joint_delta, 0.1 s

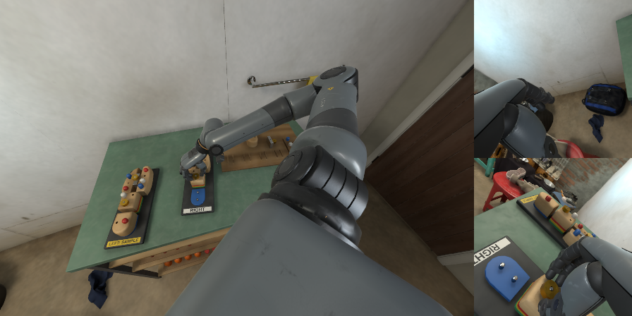R joints 28 94 -55 131 81 -29 -10, 453 -244 88, 0 -1 -100, 58 81 -1, 28, tips 17 24 123, 26 69 125, 6 69 124, -13 40 67. L joints -10 63 45 133 75 -98 20, 414 443 356, 0 0 -100, -100 0 0, 96, tips 17 13 122, 29 -106 123, 6 -107 125, -18 -107 121. Torso joints 660. Base. Head -52 50. Camera 97 -61 630, 39 -51 -77, -79 -61 0

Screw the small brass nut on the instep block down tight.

R544462522431740392171499t500500500i500500500m500500500r500500500 L500501500500500500500500 B500500500
